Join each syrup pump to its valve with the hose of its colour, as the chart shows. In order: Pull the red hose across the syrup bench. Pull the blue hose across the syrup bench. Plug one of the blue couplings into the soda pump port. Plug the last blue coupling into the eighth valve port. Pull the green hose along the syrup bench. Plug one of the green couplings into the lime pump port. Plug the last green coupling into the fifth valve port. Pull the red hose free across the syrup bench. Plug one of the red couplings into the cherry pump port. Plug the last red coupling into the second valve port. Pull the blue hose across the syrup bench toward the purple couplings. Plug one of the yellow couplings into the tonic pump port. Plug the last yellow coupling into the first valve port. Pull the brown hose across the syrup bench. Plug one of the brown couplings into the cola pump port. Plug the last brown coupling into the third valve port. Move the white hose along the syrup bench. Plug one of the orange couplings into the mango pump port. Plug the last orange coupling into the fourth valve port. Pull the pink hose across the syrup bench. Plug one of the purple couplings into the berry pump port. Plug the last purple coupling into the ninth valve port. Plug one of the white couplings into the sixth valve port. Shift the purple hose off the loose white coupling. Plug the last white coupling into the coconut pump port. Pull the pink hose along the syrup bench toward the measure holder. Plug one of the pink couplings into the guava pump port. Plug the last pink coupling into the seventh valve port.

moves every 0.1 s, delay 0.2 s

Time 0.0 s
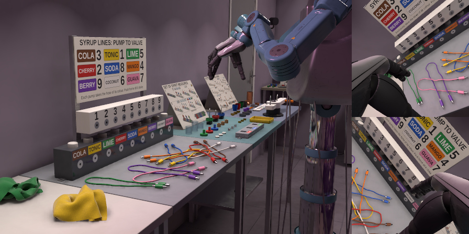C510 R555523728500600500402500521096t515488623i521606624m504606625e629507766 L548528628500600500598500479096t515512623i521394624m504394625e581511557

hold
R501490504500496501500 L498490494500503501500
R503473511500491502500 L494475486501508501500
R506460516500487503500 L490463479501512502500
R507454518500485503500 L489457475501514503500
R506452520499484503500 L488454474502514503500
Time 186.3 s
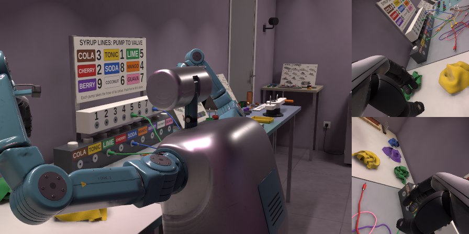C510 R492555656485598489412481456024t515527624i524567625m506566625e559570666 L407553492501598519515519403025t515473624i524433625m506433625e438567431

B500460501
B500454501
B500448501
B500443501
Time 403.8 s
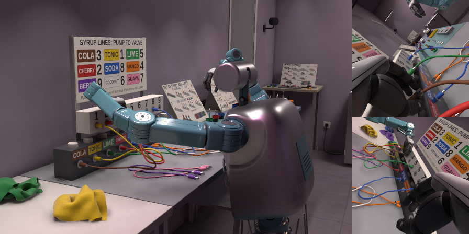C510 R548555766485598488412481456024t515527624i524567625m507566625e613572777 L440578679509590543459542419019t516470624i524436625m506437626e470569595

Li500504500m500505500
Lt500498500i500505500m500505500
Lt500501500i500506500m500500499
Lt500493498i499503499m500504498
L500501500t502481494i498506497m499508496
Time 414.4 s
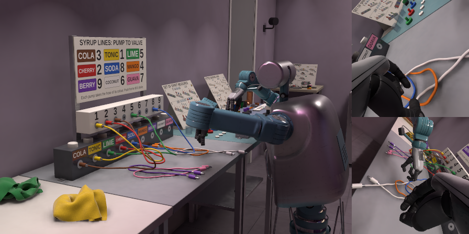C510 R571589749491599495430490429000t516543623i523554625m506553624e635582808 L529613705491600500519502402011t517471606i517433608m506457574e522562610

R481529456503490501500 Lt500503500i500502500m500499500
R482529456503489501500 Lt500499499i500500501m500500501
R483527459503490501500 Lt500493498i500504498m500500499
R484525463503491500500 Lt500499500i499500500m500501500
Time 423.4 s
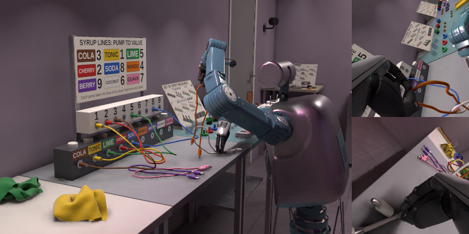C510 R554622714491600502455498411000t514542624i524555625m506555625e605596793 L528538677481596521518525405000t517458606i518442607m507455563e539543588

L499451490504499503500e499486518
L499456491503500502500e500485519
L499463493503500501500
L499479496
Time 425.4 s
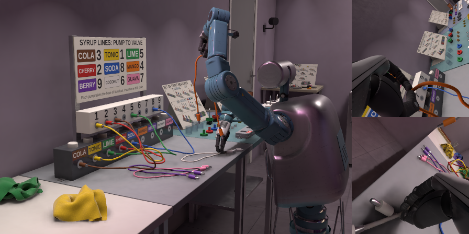C510 R554622714491600502455498411000t515543624i524555625m506555625e605596793 L528512672478593528518532407000t517458606i518442607m507455563e540534597

hold
hold
hold
hold
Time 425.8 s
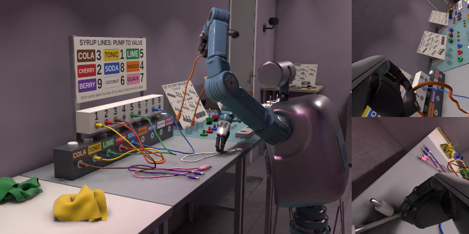C510 R554622714491600502455498411000t515543624i524555625m506555625e605596793 L528512672478593528518532407000t517458606i518442607m507455563e540534597

hold
hold
hold
hold
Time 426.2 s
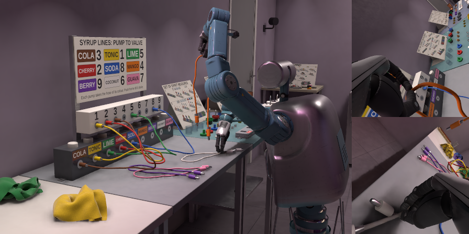C510 R554622714491600502455498411000t515543624i524555625m506555625e605596793 L528512672478593528518532407000t517458606i518442607m507455563e540534597

hold
hold
hold
hold
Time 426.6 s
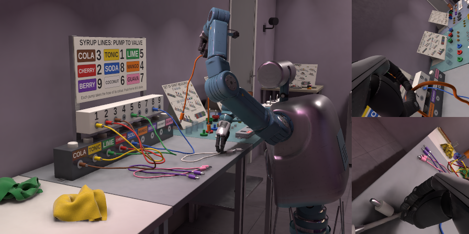C510 R554622714491600502455498411000t515543624i524555625m506555625e605596793 L528512672478593528518532407000t517458606i518442607m507455563e540534597

hold
hold
hold
hold
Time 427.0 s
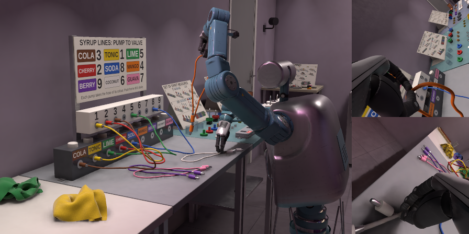C510 R554622714491600502455498411000t515543624i524555625m506555625e605596793 L528512672478593528518532407000t517458606i518442607m507455563e540534597

hold
hold
hold
hold
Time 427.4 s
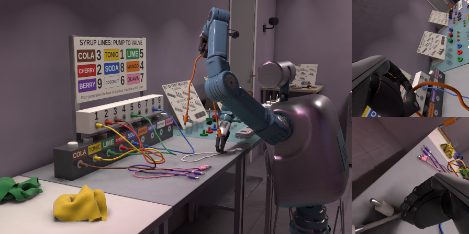C510 R554622714491600502455498411000t515543624i524555625m506555625e605596793 L528512672478593528518532407000t517458606i518442607m507455563e540534597

hold
hold
hold
hold
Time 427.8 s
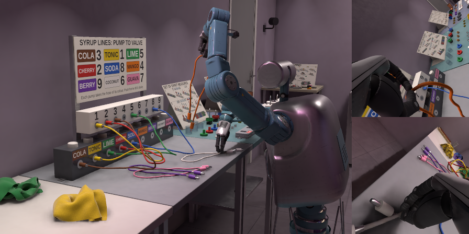C510 R554622714491600502455498411000t515543624i524555625m506555625e605596793 L528512672478593528518532407000t517458606i518442607m507455563e540534597

hold
hold
hold
hold
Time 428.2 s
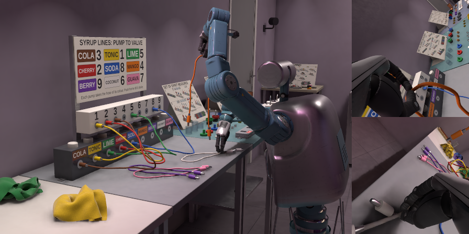C510 R554622714491600502455498411000t515543624i524555625m506555625e605596793 L528512672478593528518532407000t517458606i518442607m507455563e540534597

hold
hold
hold
hold
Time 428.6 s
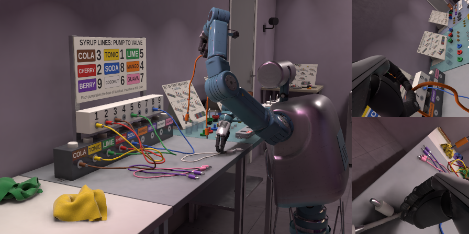C510 R554622714491600502455498411000t515543624i524555625m506555625e605596793 L528512672478593528518532407000t517458606i518442607m507455563e540534597

hold
hold
hold
hold
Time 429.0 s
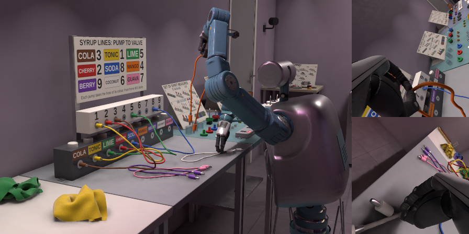C510 R554622714491600502455498411000t515543624i524555625m506555625e605596793 L528512672478593528518532407000t517458606i518442607m507455563e540534597

hold
hold
hold
hold
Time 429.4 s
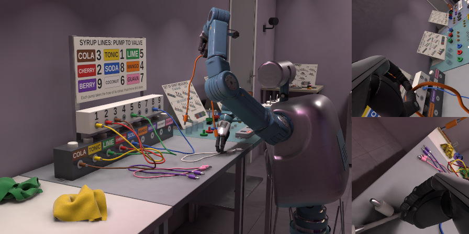C510 R554622714491600502455498411000t515543624i524555625m506555625e605596793 L528512672478593528518532407000t517458606i518442607m507455563e540534597

hold
hold
hold
hold
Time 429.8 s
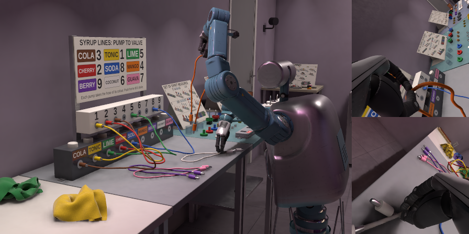C510 R554622714491600502455498411000t515543624i524555625m506555625e605596793 L528512672478593528518532407000t517458606i518442607m507455563e540534597

hold
hold
hold
hold
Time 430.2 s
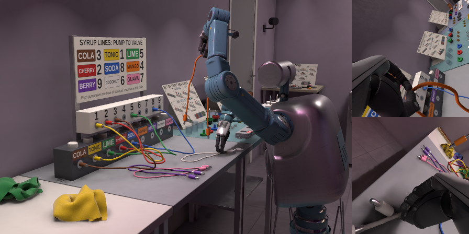C510 R554622714491600502455498411000t515543624i524555625m506555625e605596793 L528512672478593528518532407000t517458606i518442607m507455563e540534597

R503486509499503500500
R507471519498507499500t500493501i500504501m500504501
R512464530497509499500t500488500i500509500m500509500
R515464536497509500500t500487500i500511500m500511500
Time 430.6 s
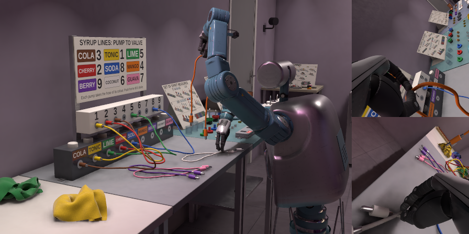C510 R555616718491600501450497413000t515540624i524555625m506556625e608593795 L528512672478593528518532407000t517458606i518442607m507455563e540534597

R517464540497509500500
R519466541497509499500
R519467542496510500500
R520469543496510500500
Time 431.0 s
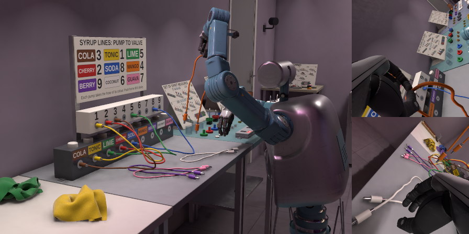C510 R562601735491600498439493421023t515528624i524566625m506566625e622586804 L528512672478593528518532407000t517458606i518442607m507455563e540534597

R521470543497509500500
R522470543497509500500
R523470543497510500500e542486504
R523471543497510500500e539487501
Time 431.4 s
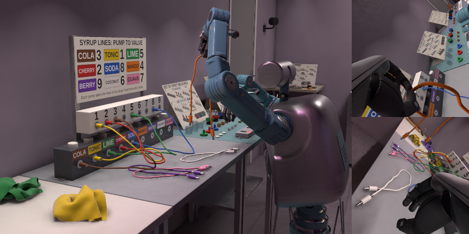C510 R571588753490599493429488431024t515527624i524566625m506567625e641582809 L528512672478593528518532407000t517458606i518442607m507455563e540534597

R523471543497509500500e534490499
R524471542497509500500e530492498
R524471542498509500500e525491497
R523471542498508500500
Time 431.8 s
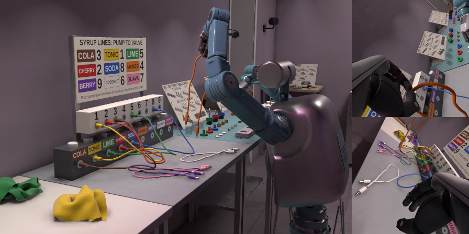C510 R581575771488599490420484442024t515527624i524566625m506567625e657577809 L528512672478593528518532407000t517458606i518442607m507455563e540534597

R523470542498507500500
R523471541498507501500
R520473537499505500500
R516476531500504500500
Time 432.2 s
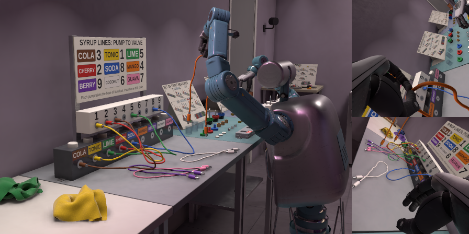C510 R591562789485598488414481452024t515527624i524566625m506567625e663574807 L528512672478593528518532407000t517458606i518442607m507455563e540534597

R508486518
R502495506
hold
hold
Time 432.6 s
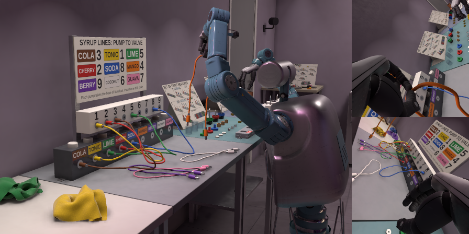C510 R596556797485598488413481455024t515527624i524566625m506567625e660572808 L528512672478593528518532407000t517458606i518442607m507455563e540534597

R500501500
hold
hold
hold
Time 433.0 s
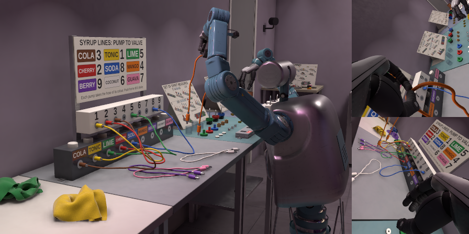C510 R596556797485598488413481455024t515527624i524566625m506567625e660572808 L528512672478593528518532407000t517458606i518442607m507455563e540534597

hold
hold
hold
hold
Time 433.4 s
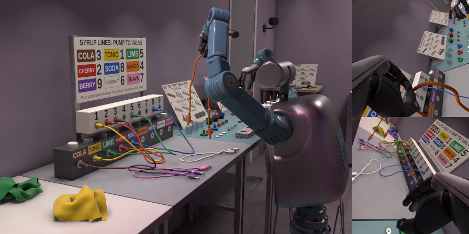C510 R596556797485598488413481455024t515527624i524566625m506567625e660572808 L528512672478593528518532407000t517458606i518442607m507455563e540534597

hold
hold
hold
hold
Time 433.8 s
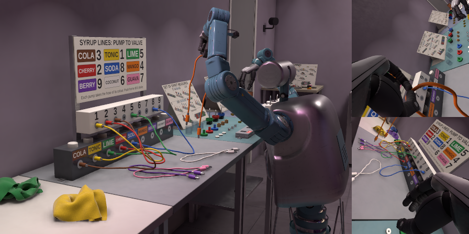C510 R596556797485598488413481455024t515527624i524566625m506567625e660572808 L528512672478593528518532407000t517458606i518442607m507455563e540534597

hold
hold
hold
hold
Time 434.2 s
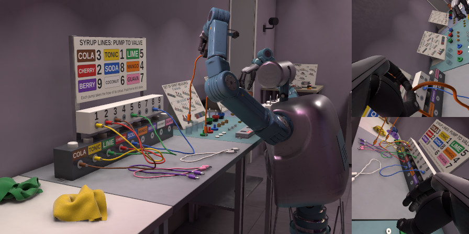C510 R596556797485598488413481455024t515527624i524566625m506567625e660572808 L528512672478593528518532407000t517458606i518442607m507455563e540534597

hold
hold
hold
hold
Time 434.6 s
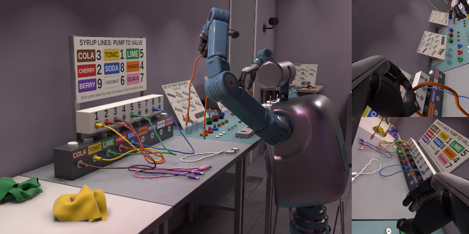C510 R596556797485598488413481455024t515527624i524566625m506567625e660572808 L528512672478593528518532407000t517458606i518442607m507455563e540534597

hold
hold
hold
hold
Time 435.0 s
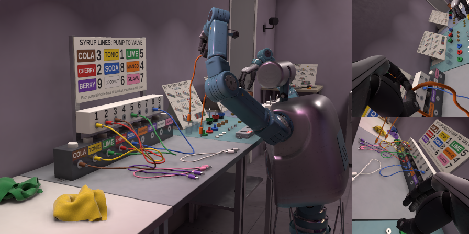C510 R596556797485598488413481455024t515527624i524566625m506567625e660572808 L528512672478593528518532407000t517458606i518442607m507455563e540534597

hold
hold
hold
hold
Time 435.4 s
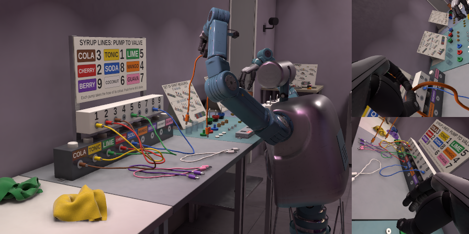C510 R596556797485598488413481455024t515527624i524566625m506567625e660572808 L528512672478593528518532407000t517458606i518442607m507455563e540534597

hold
hold
hold
hold
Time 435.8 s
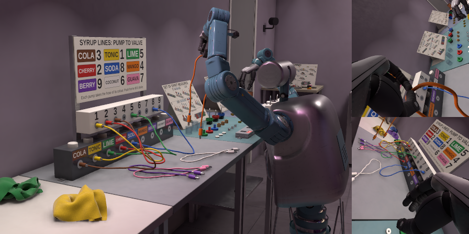C510 R596556797485598488413481455024t515527624i524566625m506567625e660572808 L528512672478593528518532407000t517458606i518442607m507455563e540534597

hold
hold
hold
hold
